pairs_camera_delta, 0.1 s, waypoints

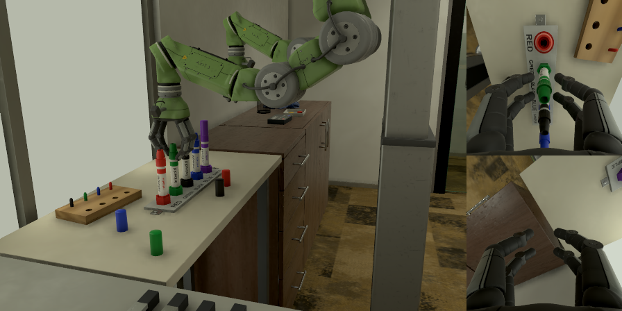R 15 -210 1559, 2 97 26, -76 19 -63, 31, tips 19 -24 147, 18 24 146, -18 23 147, -18 -23 146. L -158 -6 1128, 2 97 26, -93 -7 35, 31, tips 19 23 147, 18 -24 147, -18 -24 147, -18 24 146. Base. Camera 398, -2 -97 -25

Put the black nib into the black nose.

R: position x=+0 y=+0 z=+0 rotation rx=+0.1 ry=+0.7 rz=+0.3 grip=-1 thumb thumb_x=+0 thumb_y=+1 thumb_z=-1 index index_x=+0 index_y=+0 index_z=+0 middle middle_x=+0 middle_y=+0 middle_z=+0 ring ring_x=+0 ring_y=+0 ring_z=+0 | L: position x=+0 y=+0 z=+0 rotation rx=-0.4 ry=-12.4 rz=-3.4 grip=+1 thumb thumb_x=+0 thumb_y=+0 thumb_z=+0 index index_x=+0 index_y=-1 index_z=+0 middle middle_x=+0 middle_y=+0 middle_z=+0 ring ring_x=+0 ring_y=+0 ring_z=+0 | base forward=+0 left=+0 turn_left=+0.0
